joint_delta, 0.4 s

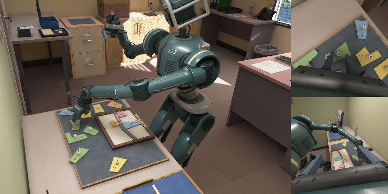R joints 10 61 38 126 -45 87 -35, 296 -256 434, 21 91 -35, 97 -17 15, 110. L joints 79 -4 -103 52 -96 47 11, 583 -119 63, 30 -35 -89, -76 -65 0, 34. Torso joints 370. Base. Camera 787 1065 838, -41 -78 -48, -89 45 4

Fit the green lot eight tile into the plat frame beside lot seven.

L493495500487500496493500 B500500500
